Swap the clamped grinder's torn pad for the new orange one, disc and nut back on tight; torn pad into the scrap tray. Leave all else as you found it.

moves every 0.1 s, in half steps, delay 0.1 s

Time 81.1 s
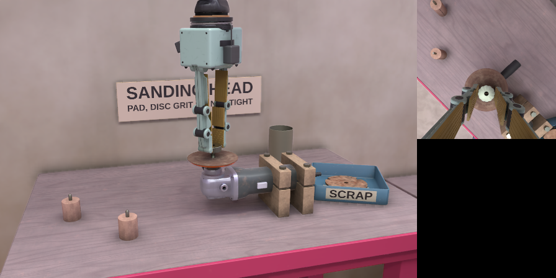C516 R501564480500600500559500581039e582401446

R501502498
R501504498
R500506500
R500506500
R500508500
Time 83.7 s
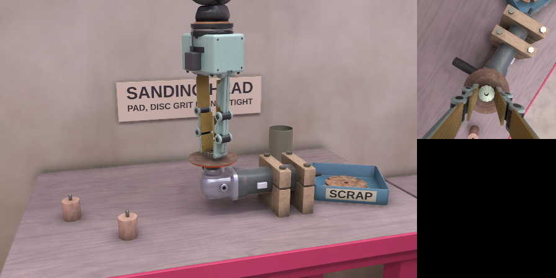C516 R502567480500600500548500412039e581402446

R497502501500582500500
R497502501500582500500
R497502501500584500500
R497502501499582502500
R497500501499582502500
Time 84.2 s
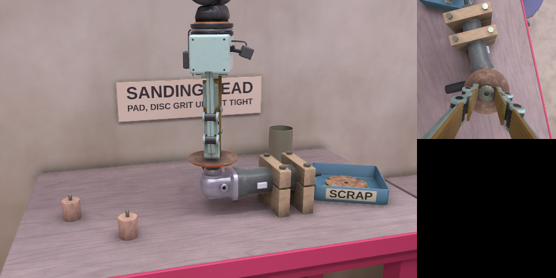C516 R502567480501600500472500404039e581402446

R497500501500582500500
R497500501500572500500
R497500501501552503500
R497500501502534501500
R499500502500528500500
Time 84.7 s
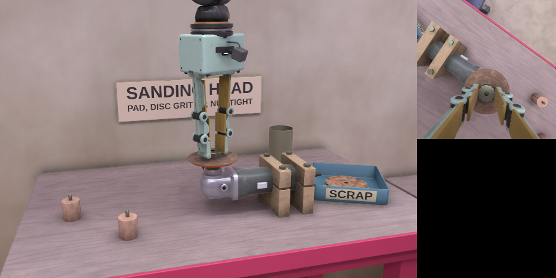C516 R502567480500600500423500436039e581402446

R498500504500526500500
R498500504500526500500
R499500502500528500500
R499500502502528501500
R499500502502534501500
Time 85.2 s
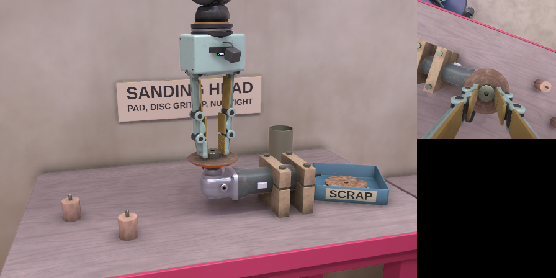C516 R502567480500600500408500460039e581402446

R499500502500556500500
R498500504500574500500
R499500502500582500500
R499500502500582500500
R499500502500582500500
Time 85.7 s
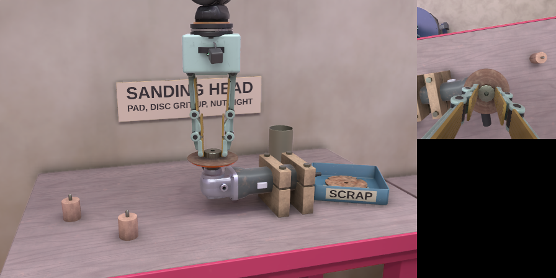C516 R501567480500600500402500519039e581402446

R501500503500582500500
R501500503500582500500
R501500503500582500500
R501500503500582500500
R502500501500582500500
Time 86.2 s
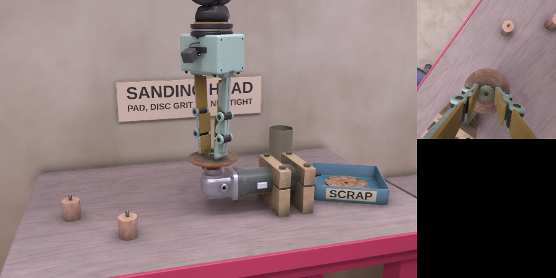C516 R501567480500600500443500582039e581402446

R502500501500582500500
R502500501500584500500
R502500501500580500500
R502500501500554500500
R502500501500522500500
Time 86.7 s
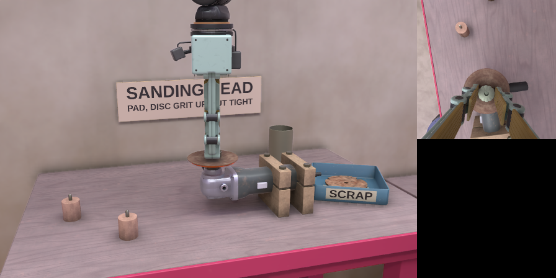C516 R501567480500600500513500599039e581402446

hold
hold
R502500501500498500510
R502500501500498500509
hold
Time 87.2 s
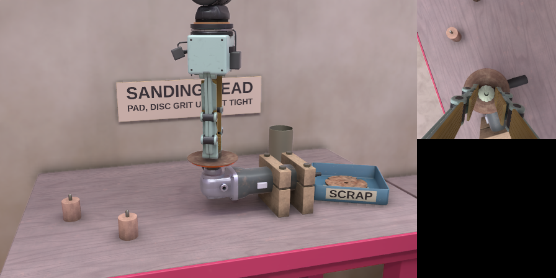C516 R501567480500600500518500598039e581402446

hold
R501500498500488500500
R500500500500456500500
R500500500500428500500
R500500500500418500500
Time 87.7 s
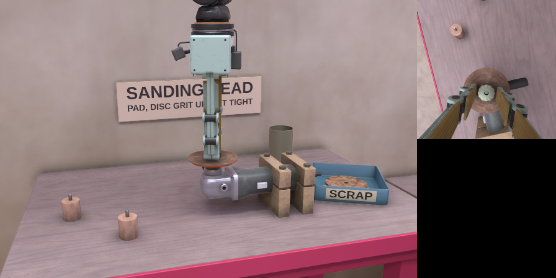C516 R502567480500600500496500600048e581402446

R500500500500418500500
R500500500500418500500
R500500500500418500500
R500500500500418500500
R500500500500418500500
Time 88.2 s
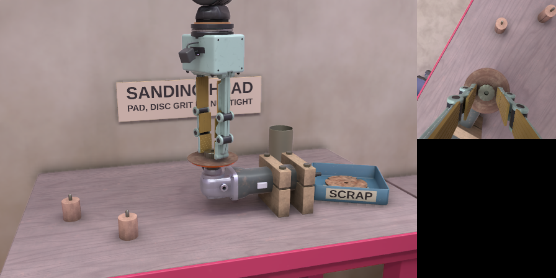C516 R502567480500600500427500569048e581402446

R500500500500418500500
R500500500500418500500
R500500500500418500500
R500500500500418500500
R500500500500418500500
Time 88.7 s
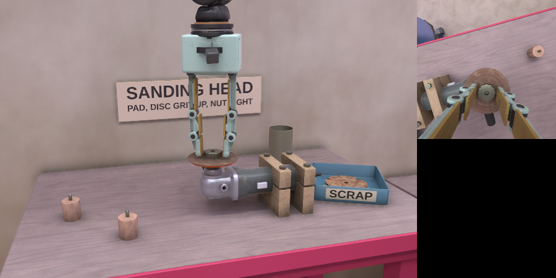C516 R502568480500600500400500499048e581402446

R498500499500418500500
R498500499500418500500
R500500500502418501500
R502500501502418501500
R500500500500418500500
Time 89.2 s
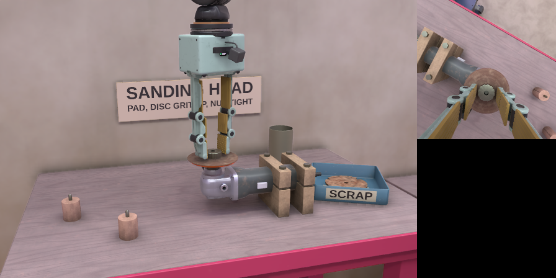C516 R501568480500600500429500429048e581402446

R500500500500418500500
R500500500500418500500
R500500500500418500500
R500500500500418500500
R500500500500418500500
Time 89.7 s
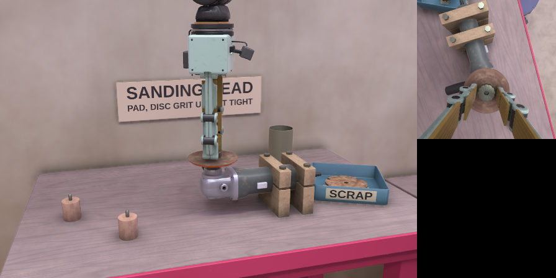C516 R501568480500600500498500400048e581402446

R500498500500418500500
R500500500500418500500
R500500500500418500500
R500500500500418500500
R500500500500418500500
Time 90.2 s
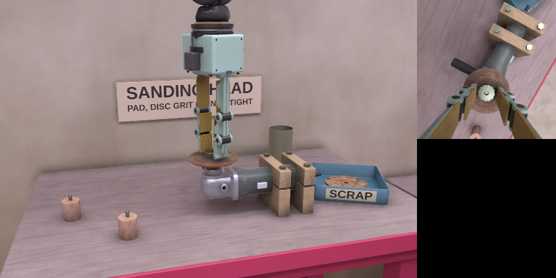C516 R501567480500600500569500427048e581402446

R500500500500418500500
R500500500502418501500
R500502500502418501500
R500500500500418500500
R500500500500418500500
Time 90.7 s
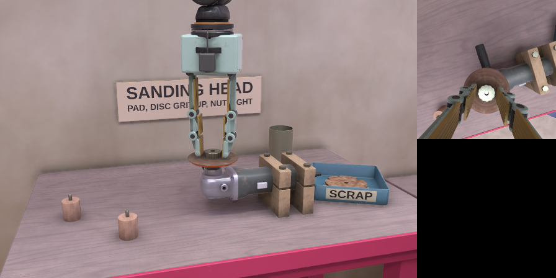C516 R501568480500600500599500488048e581402446

R500500500500418500500
R500500500500418500500
R500500500500418500500
R500500500500418500500
R500498500500438500500
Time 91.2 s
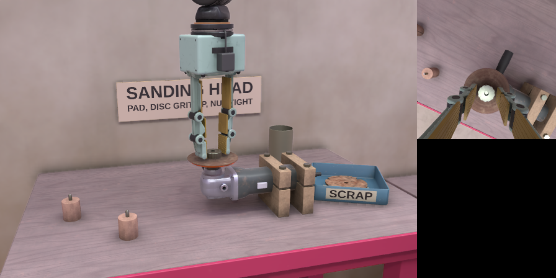C516 R502568480500600500574500567048e581402446

R500500500500470500500
hold
hold
R500500500500502500489
hold
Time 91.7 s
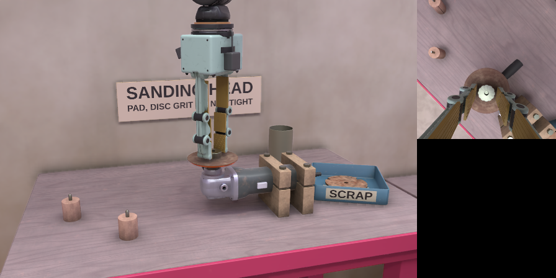C516 R501567480500600500559500581048e581402446

hold
hold
R500500500500500500496
hold
R500500500500518500500
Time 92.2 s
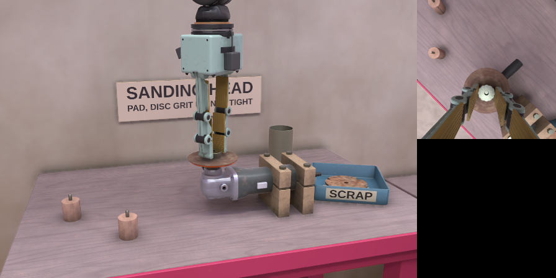C516 R502567480500600500559500581039e581402446

R500500500500550500500
R500500500500574500500
R500500500500582500500
R500500500500582500500
R500500500500582500500
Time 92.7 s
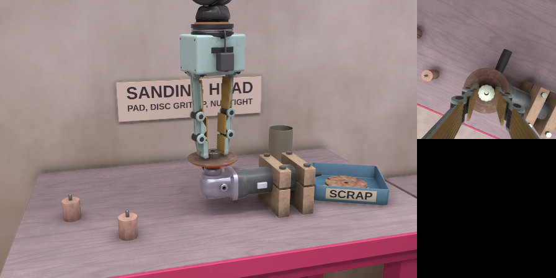C516 R502567480500600500590500544039e581402446

R500500500500582500500
R500500500500582500500
R500500500500582500500
R500500500500582500500
R500500500500582500500
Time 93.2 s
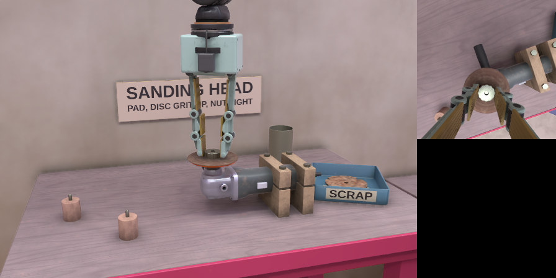C516 R502568480500600500595500469039e581402446

R500500500500582500500
R500500500500582500500
R500500500500582500500
R500500500500582500500
R500500500500582500500
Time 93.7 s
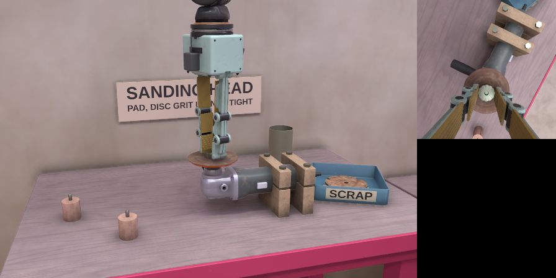C516 R502568480500600500547500412039e581402446

R500500500500582500500
R500500500500582500500
R500500500499582502500
R500500500499582502500
R500500500500582500500
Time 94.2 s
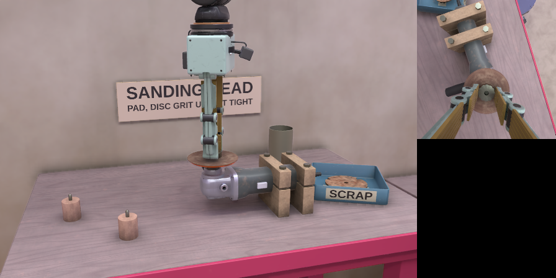C516 R502568480500600500465500406039e581402446

R500500500498582499500
R500500500500582500500
R500500500500582500500
R500500500499582502500
R500500500500582500500
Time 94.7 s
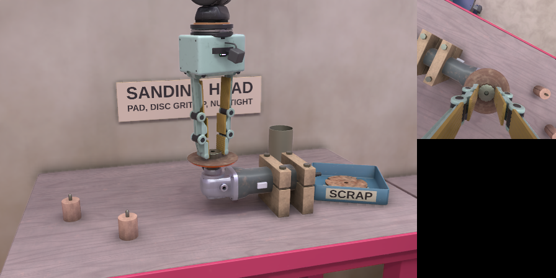C516 R502568480500600500410500457039e581402446

R500500500500582500500
R500500500499582502500
R500500500499582502500
R500500500500582500500
R500500500500582500500
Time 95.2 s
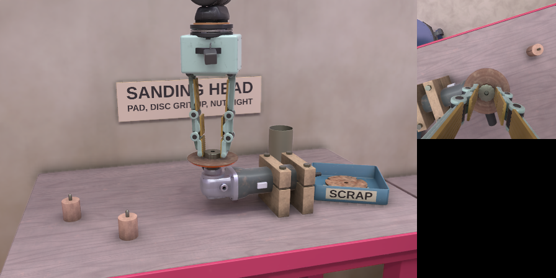C516 R501568480500600500405500532039e581403446

R500500500500582500500
R500500500500582500500
R500500500500582500500
R500500500500582500500
R500500500500582500500
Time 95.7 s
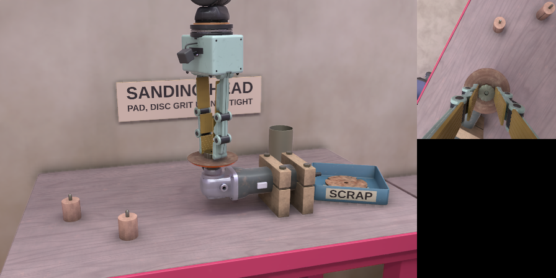C516 R501568480500600500448500585039e581403446

R500500500500582500500
R500500500500580500500
R500500500500558500500
R500500500500526500500
hold
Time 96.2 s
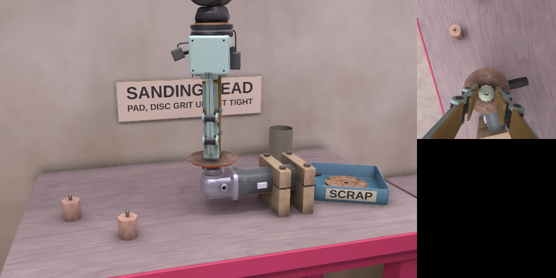C516 R502568480500600500517500598039e581403446

hold
R500500500500498500510
R500500500500500500509
hold
hold
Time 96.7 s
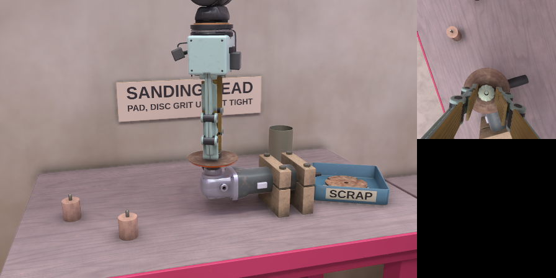C516 R502568480500600500518500598049e581403446

R500500500500488500500
R500500500500458500500
R500500500500430500500
R500500500500420500500
R500500500500418500500
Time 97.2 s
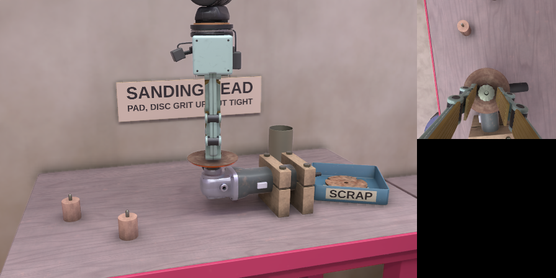C516 R502568480500600500482500598048e581403446

R500500500500418500500
R500500500500418500500
R500500500500418500500
R500500500500418500500
R500500500500418500500
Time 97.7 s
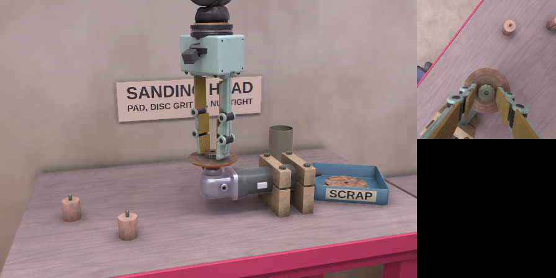C516 R502568480500600500419500558048e581403446

R500500500500418500500
R500500500500418500500
R500500500500418500500
R500500500500418500500
R500500500500418500500
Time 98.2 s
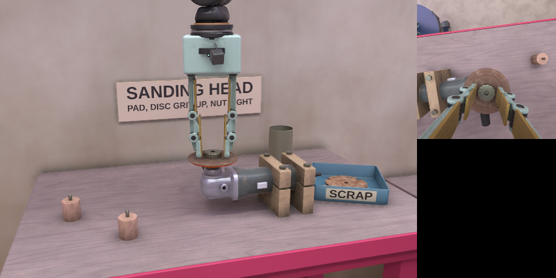C516 R502568480500600500400500493048e581403446

R500500500500418500500
R500500500500418500500
R500500500500418500500
R500500500500418500500
R500500500500418500500
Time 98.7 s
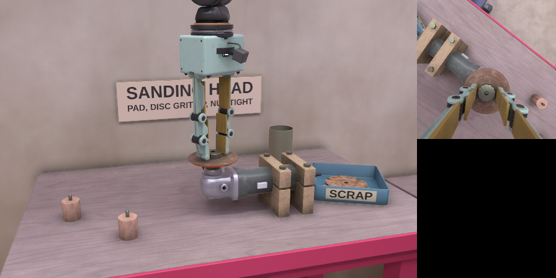C516 R501568480500600500440500420048e581403446

R500500500500418500500
R500500500500418500500
R500500500500418500500
R500500500500418500500
R500500500500418500500
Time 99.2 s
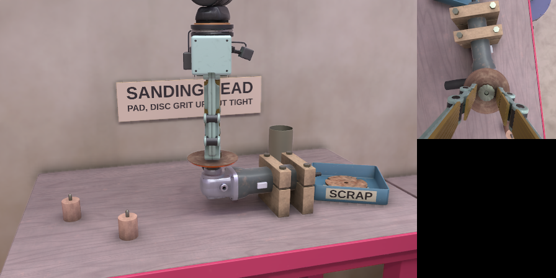C516 R501568480500600500512500401048e581403446

R500500500500418500500
R500500500500418500500
R500500500500418500500
R500500500500418500500
R500500500500418500500
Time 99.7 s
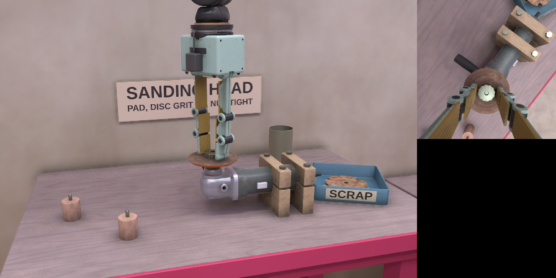C516 R502568480500600500578500438048e581403446

R500500500500418500500
R500500500502418501500
R500500500502418501500
R500500500500418500500
R500500500500420500500
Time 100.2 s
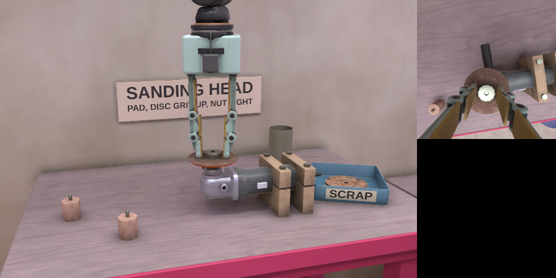C516 R502568480500600500600500510048e581402446

R500500500500418500500
R500500500500418500500
R500500500500418500500
R500500500500434500500
R500498500500466500500
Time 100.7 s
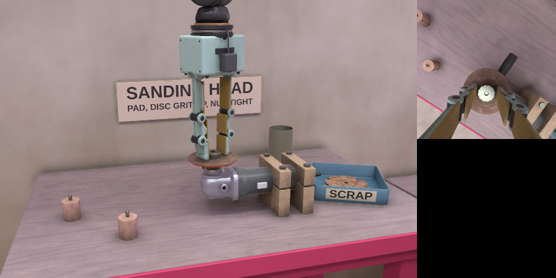C516 R501568480500600500566500575048e581402446

hold
R500500500
R500500500500500500489
hold
hold
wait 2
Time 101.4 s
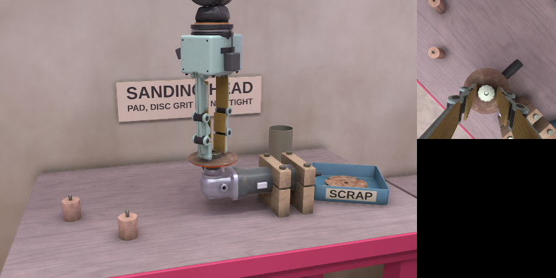C516 R501568480500600500559500581048e581402446

hold
hold
hold
R500500500500516500500
R500500500500548500497
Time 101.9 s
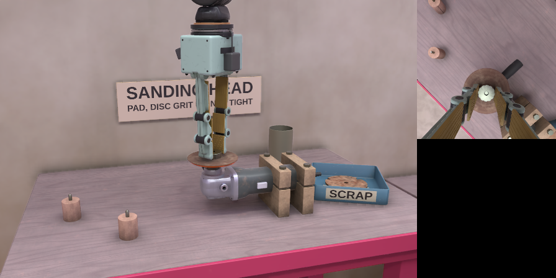C516 R501568480500600500562500578038e581402446

R500500500500574500500
R500500500500582500500
R500500500500582500500
R500500500500582500500
R500500500500582500500
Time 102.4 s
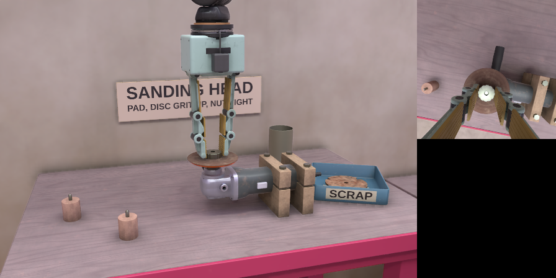C516 R501568480500600500597500524038e581402446

R500500500500582500500
R500500500500582500500
R500500500500582500500
R500500500500582500500
R500500500500582500500
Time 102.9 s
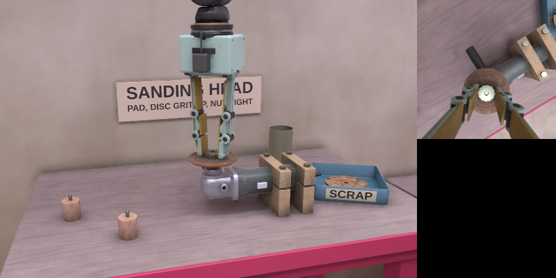C516 R502568480500600500583500444038e581403446

R500500500500582500500
R500500500500582500500
R500500500500582500500
R500500500500584500500
R500500500500582500500
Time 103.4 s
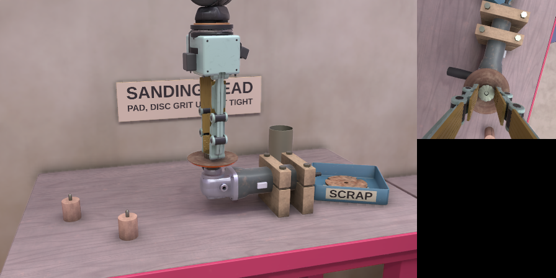C516 R502568480500600500527500404038e581403446

R500500500500582500500
R500500500500582500500
R500500500500582500500
R500500500500582500500
R499500502500582500500
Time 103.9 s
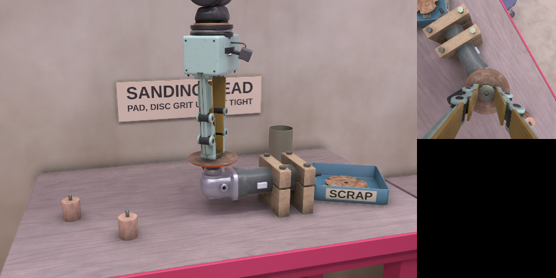C516 R502568480500600500446500416038e581403446

R499500502500582500500
R499500502500582500500
R500500500500582500500
R499500502500582500500
R499500502500582500500
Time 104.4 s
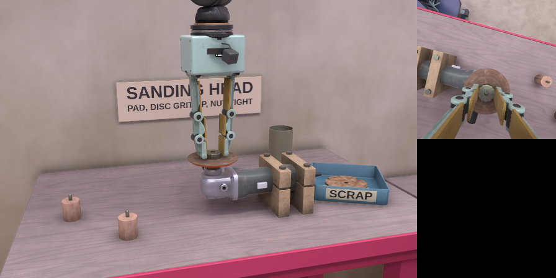C516 R502568480500600500403500477038e581403446

R499500502500582500500
R499500502500582500500
R499500502500582500500
R499500502500582500500
R500500500500582500500
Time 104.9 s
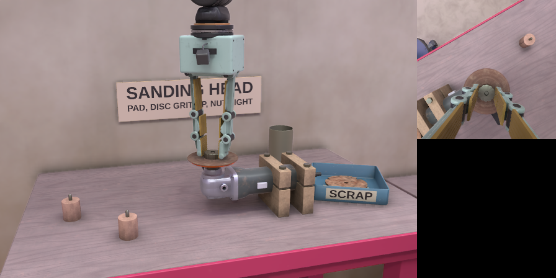C516 R501568480500600500411500545038e581403446

R500500500500582500500
R500500500500582500500
R499500502500582500500
R500500500500582500500
R500500500500582500500
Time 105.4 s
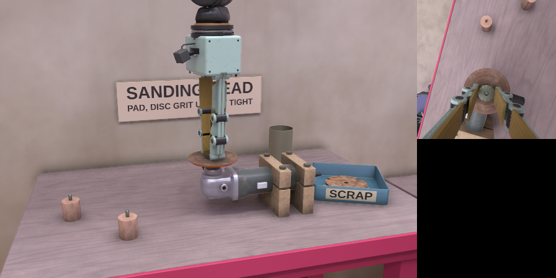C516 R501568480500600500475500597038e581403446

R500500500500582500500
R500500500500560500500
R500500500500528500500
hold
hold
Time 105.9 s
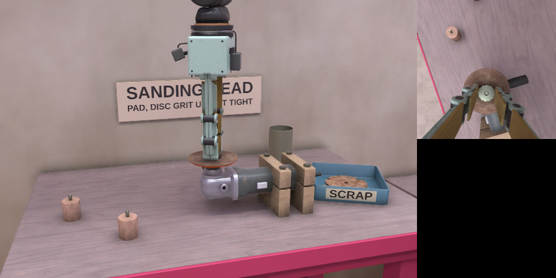C516 R501568480500600500518500598038e581403446

R500500500500498500510
hold
hold
hold
R500500500500492500500
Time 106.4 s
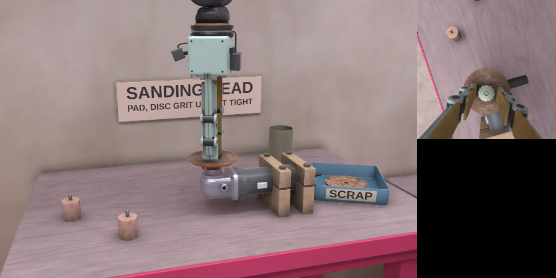C516 R501568480500600500517500598049e581403446

R500500500500462500500
R500500500500434500500
R500500500500420500500
R500500500500418500500
R500500500500418500500
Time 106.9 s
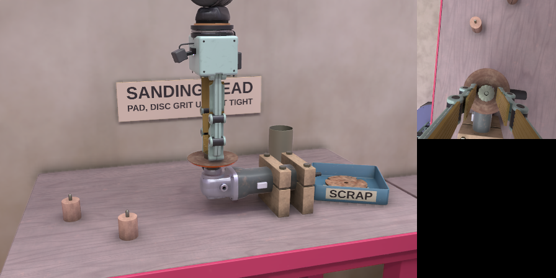C516 R501568480500600500469500595049e581403446

R500500500500418500500
R500500500500418500500
R500500500500418500500
R500500500500418500500
R500500500500418500500
